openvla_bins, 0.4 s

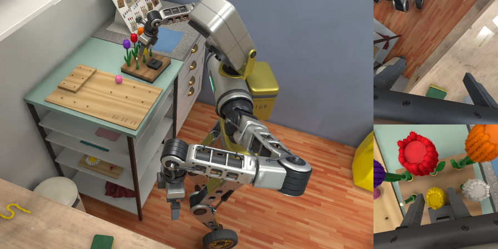R -221 -382 1619, -35 51 79, 45 -64 62, 44. L -39 213 917, -5 67 74, 11 74 -67, 110. Base. Camera 1056, 5 -67 -74

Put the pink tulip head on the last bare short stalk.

128 122 122 128 128 128 103 128 128 128 128 128 128 255 128 128 128
